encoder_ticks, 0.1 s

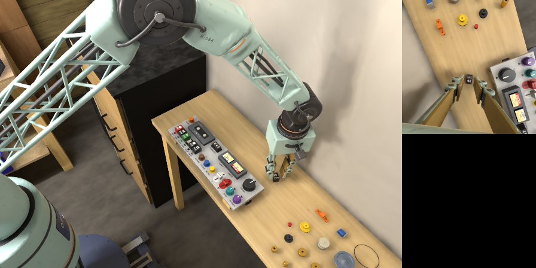R joints 20 50 89 0 41 -83, 844 -296 48, 0 0 -100, -89 45 0, 32. Torso joints 164. Base. Camera 331 -625 947, 33 54 -78, 84 -55 -2
2276,2617,3065,2052,2510,1100,32,164,0,0,2048

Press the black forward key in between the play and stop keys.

2276,2623,3069,2052,2498,1100,32,164,0,0,2048
